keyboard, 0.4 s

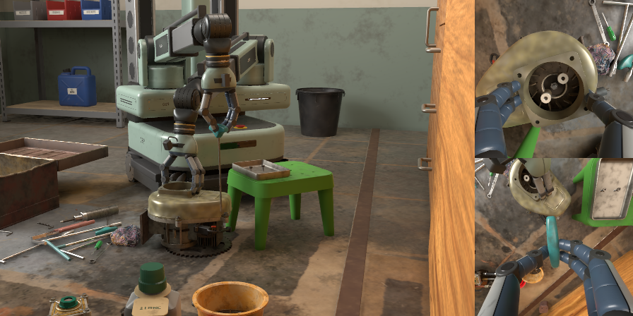R -43 228 1452, 3 100 1, 87 -3 49, 9, tips 0 -14 145, 12 13 145, -12 13 148. L -160 419 1567, -8 98 -17, -83 3 55, 88, tips 0 53 145, 12 -54 146, -12 -51 145. Camera 585, 0 21 98, 100 0 0

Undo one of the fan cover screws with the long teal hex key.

R> a24 r3 s12 e47 x9 L> x15
